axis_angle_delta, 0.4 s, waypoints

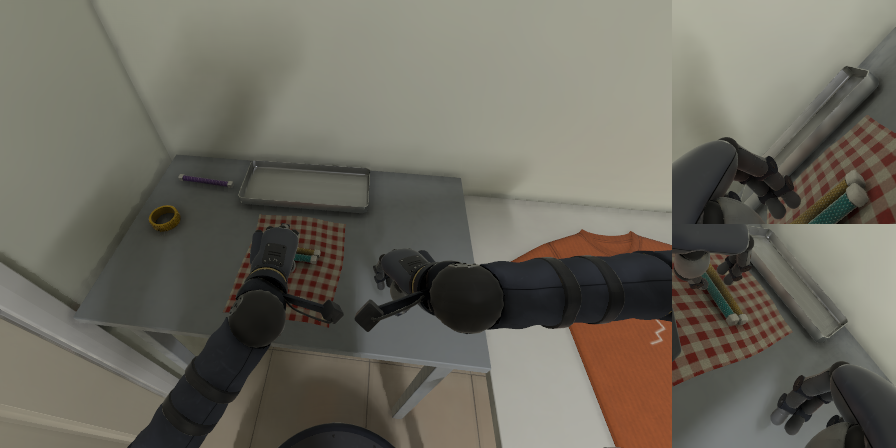R 372 -106 63, 0 0 -100, 97 24 0, 34, tips 15 22 125, 23 71 125, 6 72 126, -10 40 66, -21 39 59. L 482 82 38, 48 11 -87, -87 18 -46, 19, tips 15 -30 124, 24 -64 125, 6 -64 125, -10 -41 66, -21 -39 60. Base. Camera 125 -3 583, 62 -2 -79, -4 -100 0

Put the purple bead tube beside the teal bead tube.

right position: 0.0 0.0 0.0; gripper: 3.4; thumb: 0.0 -0.1 0.0; index: 0.1 0.0 0.0; middle: 0.0 0.0 0.0; ring: 0.0 0.0 0.0; little: 0.0 0.0 -0.1
left position: 11.0 10.5 1.3; rotation: -0.19 0.98 -0.11 14.1; gripper: 1.9; thumb: 0.0 0.0 0.0; middle: 0.0 0.0 0.0; little: 0.1 0.0 0.0
base: 0.0 0.0 0.0
